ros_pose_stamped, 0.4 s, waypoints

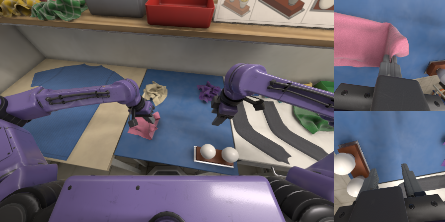R 355 -210 148, 0 0 -100, 98 -19 0, 50. L 373 74 79, -7 -34 -94, -18 -92 34, 3. Base. Head 0 57. Camera 120 0 565, 54 0 -84, 0 -100 0
right_pose: {position: {x: 0.3553, y: -0.2100, z: 0.1482}, orientation: {x: 0.772, y: 0.636, z: 0.000, w: 0.002}}
right_gripper: {position: 0.0500}
left_pose: {position: {x: 0.3732, y: 0.0744, z: 0.0794}, orientation: {x: 0.980, y: -0.095, z: -0.017, w: 0.173}}
left_gripper: {position: 0.0027}
base: {forward: 0.0000, left: 0.0000, turn_left: 0.000}
head: {pan: 0.000, tilt: 1.001}

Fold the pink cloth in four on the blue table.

right_pose: {position: {x: 0.3554, y: -0.2100, z: 0.1481}, orientation: {x: 0.772, y: 0.635, z: -0.001, w: 0.002}}
left_pose: {position: {x: 0.3742, y: 0.0795, z: 0.0775}, orientation: {x: 0.977, y: -0.095, z: -0.020, w: 0.191}}
left_gripper: {position: 0.0038}
head: {pan: 0.002, tilt: 1.002}
